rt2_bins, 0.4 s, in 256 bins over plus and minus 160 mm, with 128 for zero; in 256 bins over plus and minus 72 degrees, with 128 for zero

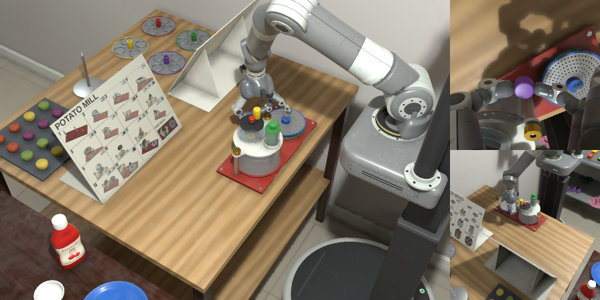R 535 -47 86, -3 -2 -100, -55 -83 3, 27, tips 0 -27 157, 30 113 167, 0 23 160, -30 111 168. Camera -149 1188 1373, 38 -58 -72, -84 -55 0

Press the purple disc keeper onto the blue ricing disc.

0 79 79 139 128 129 120 216 128 128 128 128 128 128 128 128 128 128 128 128
